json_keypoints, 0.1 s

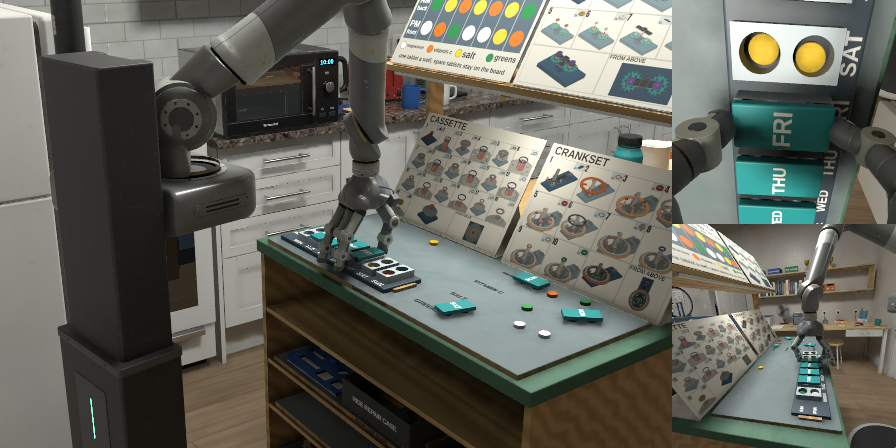R 504 -18 58, 1 0 -100, -99 15 -1, 67, tips 0 -47 175, 30 94 176, 0 43 175, -30 97 176. Base. Camera -734 -1243 702, 65 69 -32, 73 -68 0
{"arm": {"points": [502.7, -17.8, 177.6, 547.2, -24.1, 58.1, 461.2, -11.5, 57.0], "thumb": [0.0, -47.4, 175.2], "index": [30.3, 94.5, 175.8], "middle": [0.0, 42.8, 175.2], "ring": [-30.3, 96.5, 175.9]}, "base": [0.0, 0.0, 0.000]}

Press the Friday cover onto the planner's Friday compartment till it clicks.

{"arm": {"points": [502.5, -17.7, 169.5, 540.1, -23.1, 50.0, 468.5, -12.6, 48.9], "thumb": [0.0, -17.7, 168.4], "index": [30.3, 94.1, 176.0], "middle": [0.0, 0.9, 159.9], "ring": [-30.3, 96.1, 176.1]}, "base": [-0.1, 0.0, 0.000]}
